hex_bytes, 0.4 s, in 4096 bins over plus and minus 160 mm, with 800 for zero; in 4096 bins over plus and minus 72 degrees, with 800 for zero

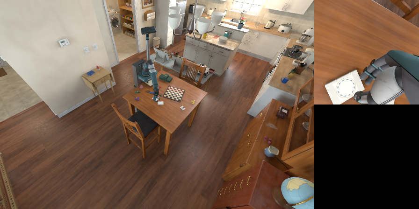R 38 1455 1346, 53 79 30, -74 61 -30, 25, tips 15 27 124, 24 67 125, 7 67 126. Base. Camera 1535, 1 76 66, 100 -1 0

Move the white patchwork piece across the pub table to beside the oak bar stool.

AD05939C37B970950CBC9800800800800800800800800800800800800
